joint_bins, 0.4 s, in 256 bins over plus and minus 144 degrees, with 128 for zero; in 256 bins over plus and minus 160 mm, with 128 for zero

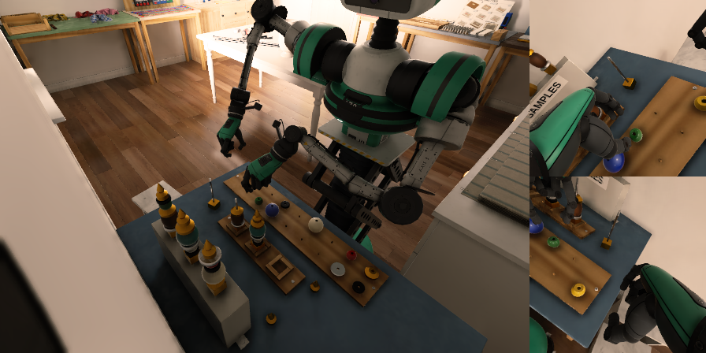R joints 31 111 -70 133 54 -10 46, 313 -332 75, -4 21 -98, 99 17 -1, 26, tips 16 18 106, 16 76 108, 7 43 74, -10 40 66, -21 39 60. L joints 44 12 -71 112 13 -86 58, 377 -121 94, -1 -7 -100, -93 36 -2, 39, tips 15 -20 125, 24 -73 126, 6 -74 125, -10 -40 66, -21 -39 59. Torso joints 294. Base. Camera 797 381 702, -50 -56 -66, -75 66 1

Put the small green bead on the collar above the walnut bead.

128 128 128 128 128 128 128 70 128 128 128 128 128 128 128 128 128 128 128 128 128 128 128 128 127 126 126 127 129 127 102 128 128 128 128 128 128 128 128 128 128 128 128 128 128 128 128 128 128 128
